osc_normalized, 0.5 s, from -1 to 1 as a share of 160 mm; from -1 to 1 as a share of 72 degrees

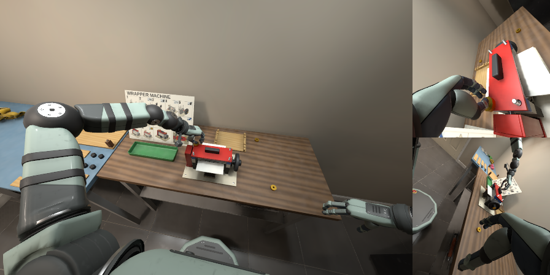R 298 -393 189, 0 0 -100, 42 91 0, 79, tips 13 -7 104, 20 85 106, 5 85 105, -9 34 55. L 542 137 161, 1 -2 -100, -60 80 -2, 12, tips 14 -38 99, 19 -62 106, 4 -63 105, -9 -35 53. Base. Camera 130 11 685, 65 12 -75, 18 -98 0

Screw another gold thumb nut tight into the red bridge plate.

[0.008, 0.001, -0.002, 0.000, 0.000, 0.000, -0.97, 0.000, 0.000, 0.000, 0.000, 0.000, 0.000, 0.000, 0.000, 0.000, 0.000, 0.000, 0.000, 0.008, 0.000, -0.001, 0.000, 0.000, 0.000, -0.19, 0.004, -0.005, 0.004, -0.004, 0.009, 0.002, 0.003, 0.008, 0.000, 0.000, 0.000, 0.000, 0.000, 0.000, 0.000]
